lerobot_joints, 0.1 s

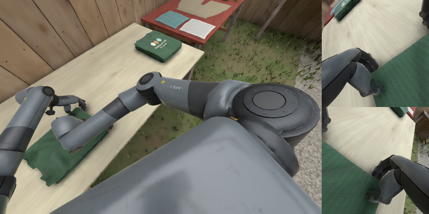R joints 68 -2 -90 74 57 -98 157, 449 149 831, -8 17 -98, 44 -88 -19, 46, tips 17 15 123, 26 78 125, 6 78 125, -15 79 121. L joints 39 40 -38 72 72 -67 -43, 630 240 833, -8 18 -98, -43 88 19, 47, tips 17 -15 124, 26 -79 124, 6 -78 125, -15 -78 121. Torso joints 712. Base. Camera 107 -32 1449, 42 -24 -87, -50 -87 0
{"right_j1.pos": 68.1, "right_j2.pos": -1.8, "right_j3.pos": -90.3, "right_j4.pos": 74.1, "right_j5.pos": 57.0, "right_j6.pos": -97.7, "right_j7.pos": 157.4, "right_grip.pos": 48, "right_thumb_x.pos": 16.9, "right_thumb_y.pos": 15.3, "right_thumb_z.pos": 123.4, "right_index_x.pos": 26.4, "right_index_y.pos": 78.2, "right_index_z.pos": 125.0, "right_middle_x.pos": 5.6, "right_middle_y.pos": 78.2, "right_middle_z.pos": 124.8, "right_ring_x.pos": -15.4, "right_ring_y.pos": 78.5, "right_ring_z.pos": 121.1, "left_j1.pos": 39.0, "left_j2.pos": 40.0, "left_j3.pos": -38.0, "left_j4.pos": 71.7, "left_j5.pos": 71.6, "left_j6.pos": -67.0, "left_j7.pos": -43.4, "left_grip.pos": 49, "left_thumb_x.pos": 17.0, "left_thumb_y.pos": -15.2, "left_thumb_z.pos": 123.8, "left_index_x.pos": 26.4, "left_index_y.pos": -78.6, "left_index_z.pos": 124.3, "left_middle_x.pos": 5.6, "left_middle_y.pos": -78.4, "left_middle_z.pos": 124.8, "left_ring_x.pos": -15.4, "left_ring_y.pos": -78.4, "left_ring_z.pos": 121.2, "t1.pos": 712.2, "forward.pos": 0.0, "left.pos": 0.0, "turn_left.pos": 0.0}

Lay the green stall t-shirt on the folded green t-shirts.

{"right_j1.pos": 67.8, "right_j2.pos": -2.1, "right_j3.pos": -90.5, "right_j4.pos": 73.7, "right_j5.pos": 56.8, "right_j6.pos": -97.4, "right_j7.pos": 157.4, "right_grip.pos": 48, "right_thumb_x.pos": 16.9, "right_thumb_y.pos": 14.8, "right_thumb_z.pos": 122.9, "right_index_x.pos": 26.5, "right_index_y.pos": 78.2, "right_index_z.pos": 125.0, "right_middle_x.pos": 5.6, "right_middle_y.pos": 78.1, "right_middle_z.pos": 124.8, "right_ring_x.pos": -15.5, "right_ring_y.pos": 78.6, "right_ring_z.pos": 121.1, "left_j1.pos": 39.0, "left_j2.pos": 39.8, "left_j3.pos": -38.1, "left_j4.pos": 71.2, "left_j5.pos": 71.5, "left_j6.pos": -66.8, "left_j7.pos": -43.7, "left_grip.pos": 49, "left_thumb_x.pos": 17.2, "left_thumb_y.pos": -15.0, "left_thumb_z.pos": 123.0, "left_index_x.pos": 26.3, "left_index_y.pos": -78.8, "left_index_z.pos": 124.3, "left_middle_x.pos": 5.6, "left_middle_y.pos": -78.3, "left_middle_z.pos": 124.1, "left_ring_x.pos": -15.2, "left_ring_y.pos": -78.6, "left_ring_z.pos": 121.2, "t1.pos": 712.2, "forward.pos": 0.0, "left.pos": 0.0, "turn_left.pos": 0.0}
